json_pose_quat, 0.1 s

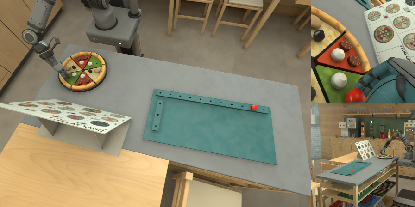R 507 -52 45, 0 0 -100, 65 76 0, 19, tips 13 20 105, 18 52 106, 3 52 105. Base. Camera 880 543 763, -40 -11 -91, -24 97 -1
{"arm": {"position": [0.507, -0.052, 0.045], "rotation": [0.001, 0.344, 0.939, 0.001], "gripper": 0.019, "thumb": [0.013, 0.020, 0.105], "index": [0.018, 0.052, 0.106], "middle": [0.003, 0.052, 0.105]}, "base": [0.000, 0.000, 0.000]}

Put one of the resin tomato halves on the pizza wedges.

{"arm": {"position": [0.507, -0.052, 0.033], "gripper": 0.004, "thumb": [0.015, 0.036, 0.101], "index": [0.017, 0.039, 0.101], "middle": [0.003, 0.049, 0.104]}}
